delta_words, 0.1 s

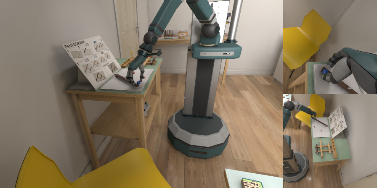R -45 318 784, 0 100 0, -84 0 -54, 33, tips 16 23 124, 21 70 125, 4 71 125. Base. Camera 1174, -3 46 89, 100 7 0

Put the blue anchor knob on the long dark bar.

R left 4 up 9 near 3 tipaway 0 open 3t500498500i500502500m500502500 B500500500
